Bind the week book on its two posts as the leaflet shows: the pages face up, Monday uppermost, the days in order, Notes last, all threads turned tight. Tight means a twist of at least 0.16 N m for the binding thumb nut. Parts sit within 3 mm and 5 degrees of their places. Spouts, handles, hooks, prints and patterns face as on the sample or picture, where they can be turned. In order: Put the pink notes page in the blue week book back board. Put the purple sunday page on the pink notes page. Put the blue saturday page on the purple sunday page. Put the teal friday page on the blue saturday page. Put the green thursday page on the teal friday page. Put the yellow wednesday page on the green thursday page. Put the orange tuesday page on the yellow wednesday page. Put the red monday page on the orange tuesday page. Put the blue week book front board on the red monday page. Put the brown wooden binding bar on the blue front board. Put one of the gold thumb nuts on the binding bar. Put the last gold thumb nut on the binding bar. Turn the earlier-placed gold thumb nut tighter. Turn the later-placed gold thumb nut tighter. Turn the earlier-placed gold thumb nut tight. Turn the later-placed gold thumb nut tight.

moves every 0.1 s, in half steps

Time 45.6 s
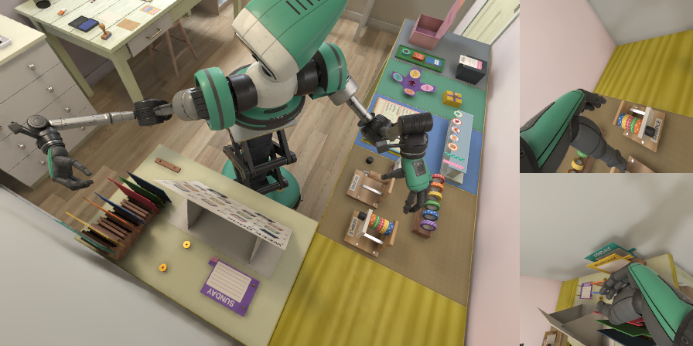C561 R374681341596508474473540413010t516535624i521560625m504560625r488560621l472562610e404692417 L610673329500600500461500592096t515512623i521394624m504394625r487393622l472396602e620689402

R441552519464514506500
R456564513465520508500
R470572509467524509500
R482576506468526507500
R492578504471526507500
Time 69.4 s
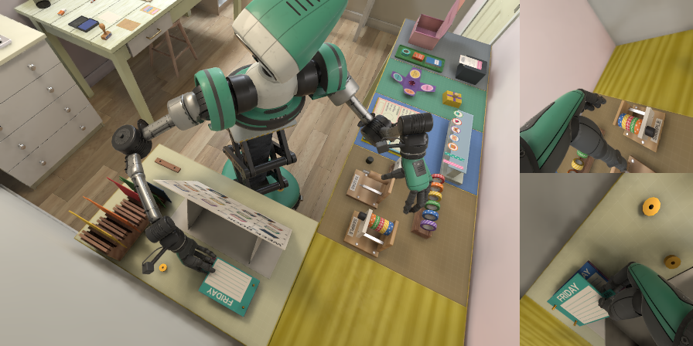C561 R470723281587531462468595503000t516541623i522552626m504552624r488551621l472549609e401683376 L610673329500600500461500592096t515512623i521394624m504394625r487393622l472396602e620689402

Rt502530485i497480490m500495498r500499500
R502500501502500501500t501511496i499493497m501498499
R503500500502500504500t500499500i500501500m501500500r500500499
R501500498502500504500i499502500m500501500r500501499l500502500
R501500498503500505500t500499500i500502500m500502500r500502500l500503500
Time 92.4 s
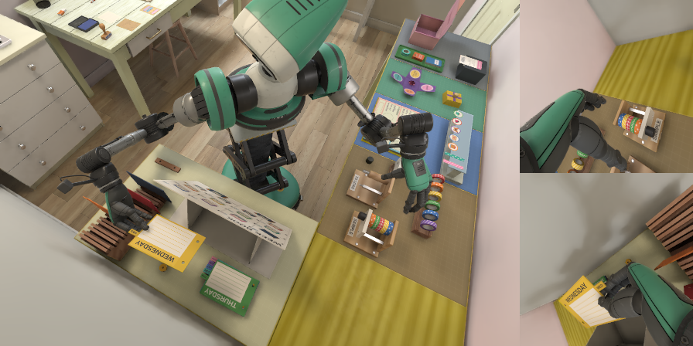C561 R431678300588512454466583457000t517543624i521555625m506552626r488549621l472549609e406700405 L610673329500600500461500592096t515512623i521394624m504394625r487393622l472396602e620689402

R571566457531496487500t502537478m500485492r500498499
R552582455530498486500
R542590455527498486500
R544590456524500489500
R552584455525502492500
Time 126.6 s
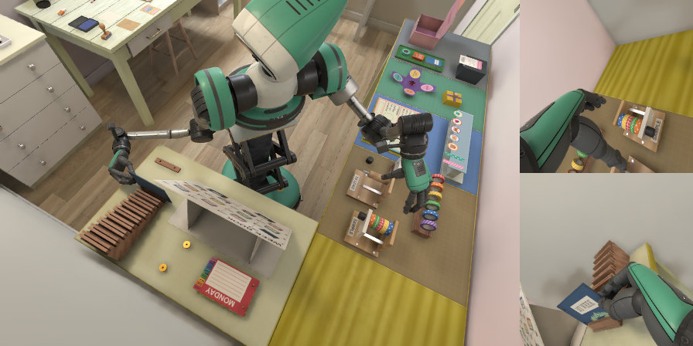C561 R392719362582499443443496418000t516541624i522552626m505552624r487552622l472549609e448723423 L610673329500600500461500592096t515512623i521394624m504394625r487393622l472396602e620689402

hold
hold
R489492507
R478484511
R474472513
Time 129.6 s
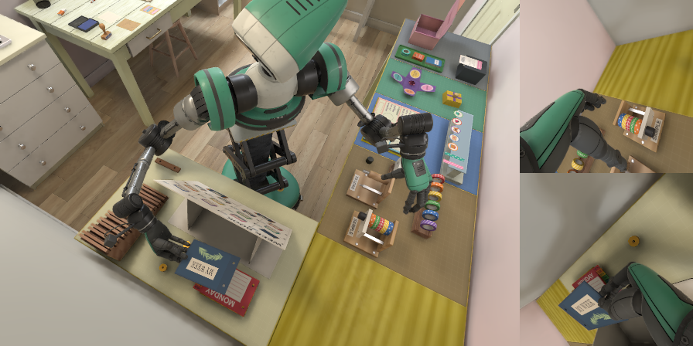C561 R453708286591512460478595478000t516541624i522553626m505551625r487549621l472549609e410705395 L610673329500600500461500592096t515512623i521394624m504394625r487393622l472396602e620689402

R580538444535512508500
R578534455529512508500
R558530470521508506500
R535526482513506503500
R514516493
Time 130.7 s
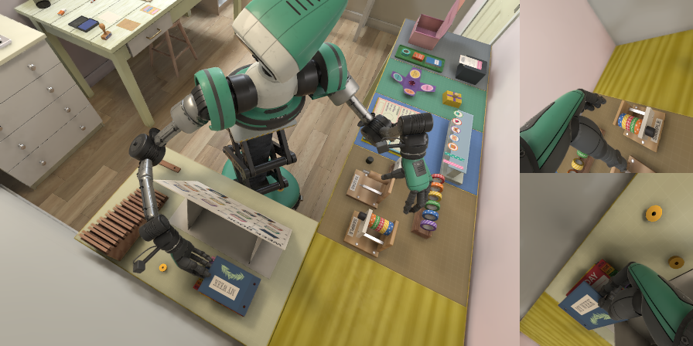C561 R468717277587524456472596498000t516541624i522553626m505551625r487549621l472549609e408698379 L610673329500600500461500592096t515512623i521394624m504394625r487393622l472396602e620689402

R499516502496502502500m500492496r501496498
R498516499
R500518500
R499518502
R499514502
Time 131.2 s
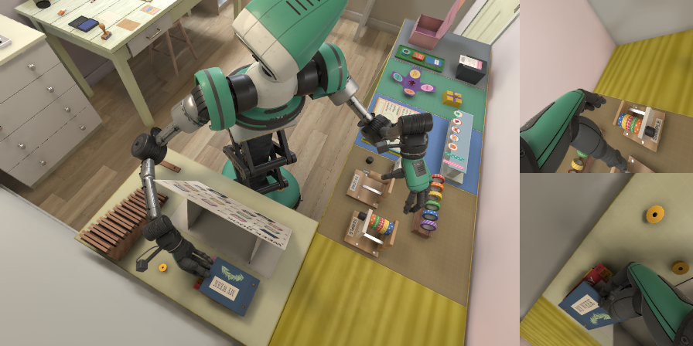C561 R468721277586524455471596497000t516541624i522553626m505551625r487549621l472549609e409700381 L610673329500600500461500592096t515512623i521394624m504394625r487393622l472396602e620689402

R500510500
R500506500
hold
hold
hold
Rt501521491i498485494m500496498r501498499
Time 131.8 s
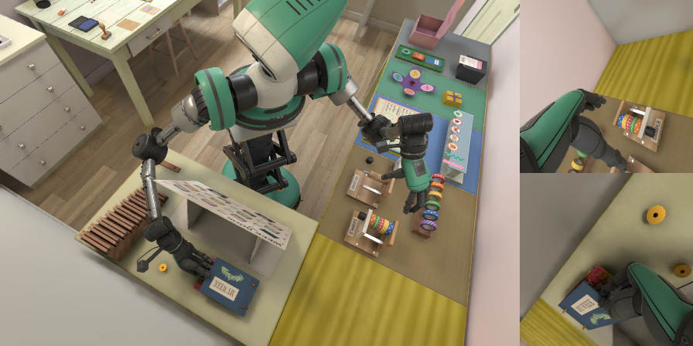C561 R467723277586524455471596497000t516541624i522553626m505551625r487549621l472549609e409700381 L610673329500600500461500592096t515512623i521394624m504394625r487393622l472396602e620689402

R502496501500500503500t500501500i500499500m500499500r500499500
R502494501502500504500t500499500i500501500m500501500r500501500l500501500
R503494500503500505500t500499500i500501500m500502500r500502500l500502500
R501494498503500505500t500499499i500503500m500503500r500503500l500503500
R500494500503500505500t500499499i501507501m500503500r500504500l500504500
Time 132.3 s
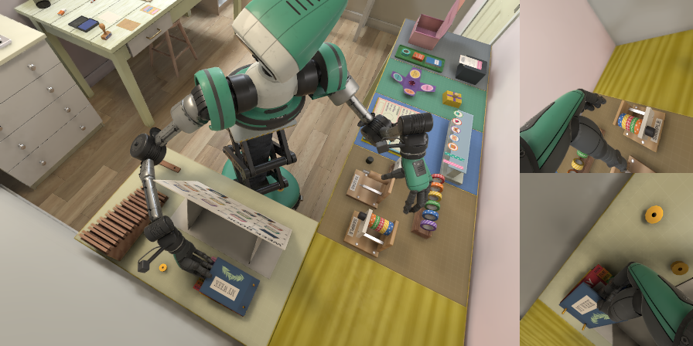C561 R468722277585528455468595499001t516536625i521553626m504553625r488551621l472551609e409698379 L610673329500600500461500592096t515512623i521394624m504394625r487393622l472396602e620689402

R502494501502500504500t499494499i500512500m500508500r500509500l500510500
R503496500502500504500t499493500i500509497r500509500
R503496500504498508500t499495500i499510498r500508501l500507500
R501498498505496512500t499500500i500502499l500506500
R503500497508492519500
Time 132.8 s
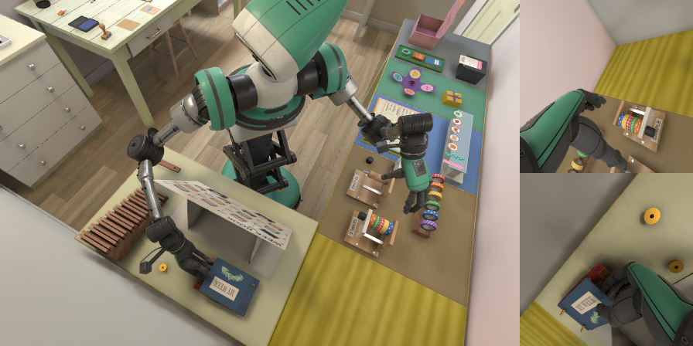C561 R468722277583535457462592501017t515531624i521565625m504561625r488562622l472562609e408695376 L610673329500600500461500592096t515512623i521394624m504394625r487393622l472396602e620689402

R503500497511488524500i500497500
R501500498511488527500
R495500503511490524500t500500501
R481496510506494515500
R469490516502498507500
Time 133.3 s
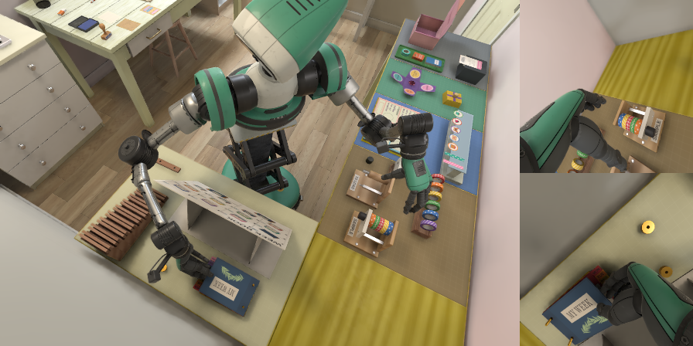C561 R467722278578554468444583504015t515532624i521562625m504561625r488562622l472565609e406687368 L610673328500600500461500592096t515512623i521394624m504394625r487393622l472396602e620689402

R468480517500498503500
R470470514
R469474513496488505500
R466486513492478509500
R465498515488470511500
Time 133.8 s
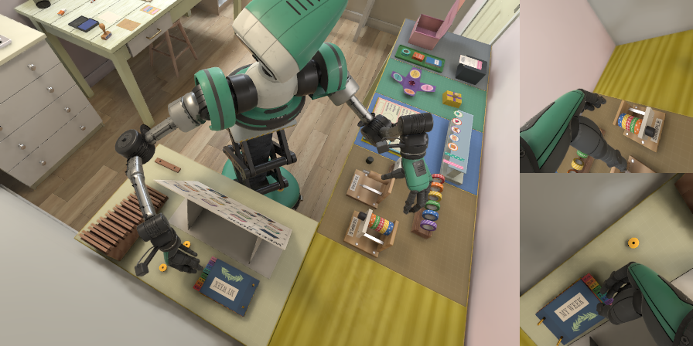C561 R458718282578557473441580497015t515532625i521562625m504561625r488562622l472565609e403686373 L610673329500600500461500592096t515512623i521394624m504394625r487393622l472396602e620689402

R465504515487468513500
R465508515489468514500
R466510513490470512500
R474510510492476509500
R482506506495484506500
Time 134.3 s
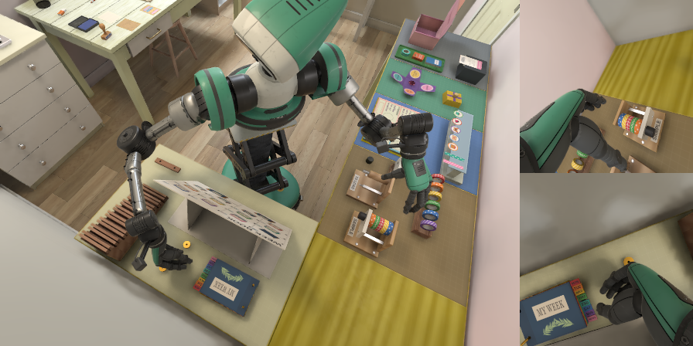C561 R450720286577562487437573475015t515532625i521562625m504561625r488562622l472565609e402688379 L610673329500600500461500592096t515512623i521394624m504394625r487393622l472396602e620689402

R492502504496492505500
hold
hold
hold
hold
R500498500
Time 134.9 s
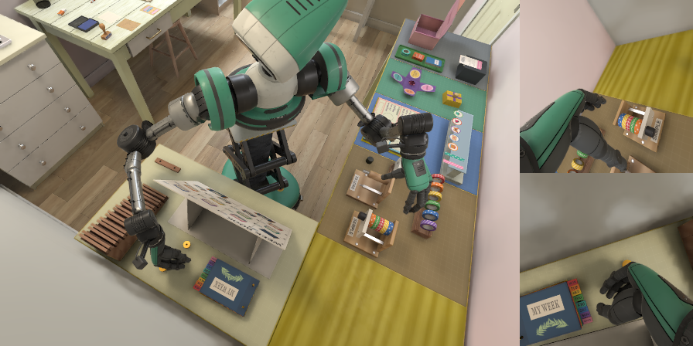C561 R448720287576564490436571470015t515532625i521562625m504561625r488562622l472565609e402688380 L610673329500600500461500592096t515512623i521394624m504394625r487393622l472396602e620689402

R500492500 L499492502
R500482500498500499500e503492503 L499482502e496484502
R499472502e506486502 L499470502e493470505
R499460502e507474504 L500460503e494458511
R499456502e507468501 L499456504e492454509
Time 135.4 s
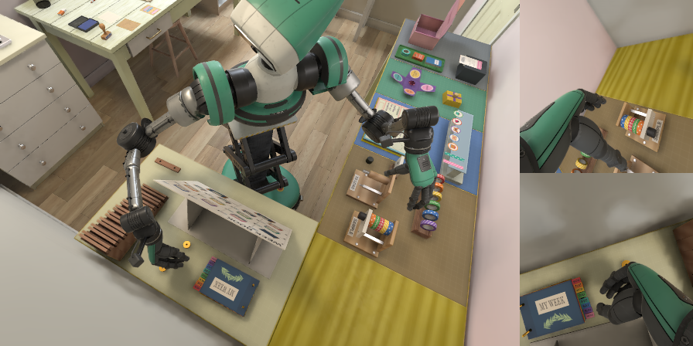C561 R448713287577563489437571470015t515532625i521562625m504561625r488562622l472565609e403685380 L610666329500600500461500592096t515512623i521394624m504394625r487393622l472396602e619683402

R500446500e506462499 L499446502498500499500e491448508
R500446500e506460499 L500444500e492444506
R500448500e506460499 L501448498e492446506
R500454500e504458501 L500454500e494450508
R500456500e503460503 L500458500e492454509
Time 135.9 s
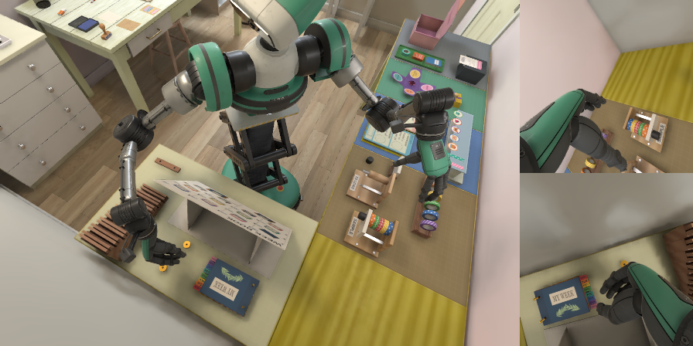C561 R448700287576564489437571470015t515532625i521562625m504561625r488562622l472565609e405675380 L610653329500600500461501592096t515512623i521394624m504394625r487393622l472396602e617669404

R500456500e503460503 L500456500e494452508
R500458500e503460503 L500458500e494454508
R499458502e503460503 L500458500e494454508
R499456502e504460501 L500456500e495454506
R500456500e504460501 L500456500e495454506
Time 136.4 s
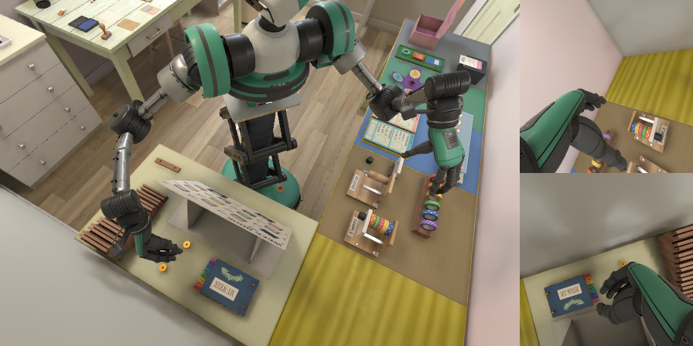C561 R448690287576564489437571470015t515532625i521562625m504561625r488562622l472565609e405665380 L610642329500600499461501592096t515512623i521394624m504394625r487393622l472396602e615657406

R500460500e504460501 L500462500e495456506
R500460500e504460501 L500460500e495456506
R500456500e504460501 L500456500e496454505
R500458500e504462501 L500458500e496456505
R500460500e504462501 L500460500e495456503
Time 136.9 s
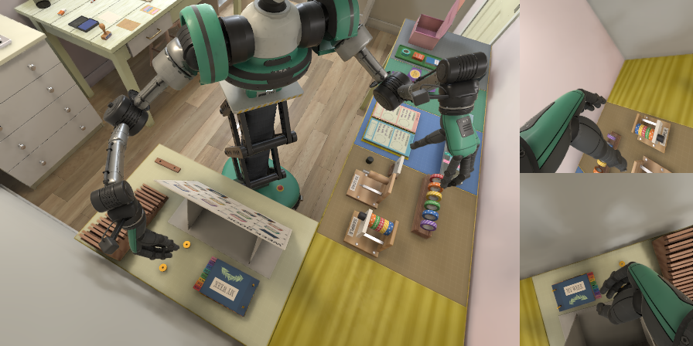C561 R448678287576564489437571470015t515532625i521562625m504561625r488562622l472565609e406654380 L610631329500600500461501592096t515512623i521394624m504394625r487393622l472396602e614645407

R500460500e504462501 L501462498502500501500e495458503
R500458500e506462499 L501458498e496454502
R500460500e507464501 L500460500e496458505
R500460500e507462501 L500458500e496458505
R500456500e506460499 L500456500e496456502
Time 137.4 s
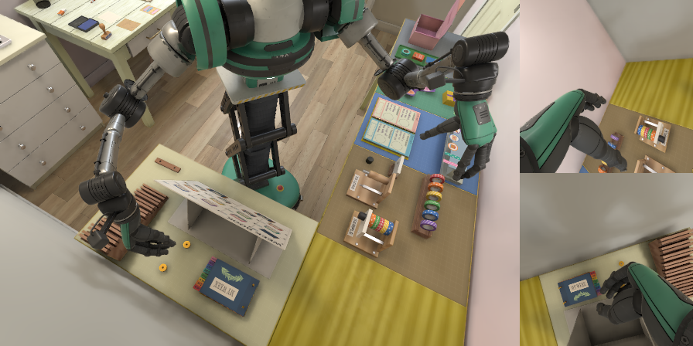C561 R448667287576564489437571470015t515532625i521562625m504561625r488562622l472565609e408645380 L610620329500600500461500592096t515512623i521394624m504394625r487393622l472396602e613634408

R500458500e508464499 L500458500e496458502
R502464501e510468500 L500464500e496462505
R502474501e510472503 L501474498e497468507
R500482500e509484502 L500484500e496482505
Re507498498
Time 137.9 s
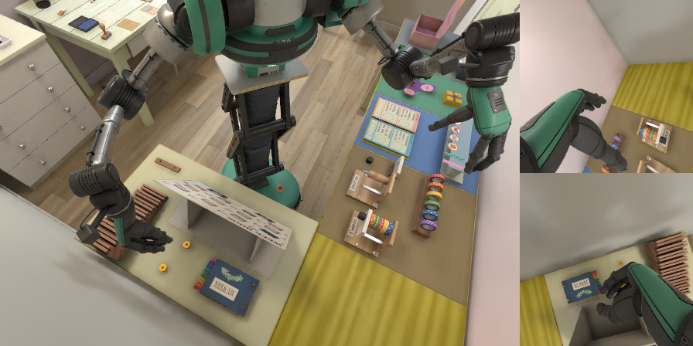C561 R448660287576564489437571470015t515532625i521562625m504561625r488562622l472565609e410637380 L610613329500600500461500592096t515512623i521394624m504394625r487393622l472396602e612625409

hold
hold
hold
hold
B499500499
B496500490
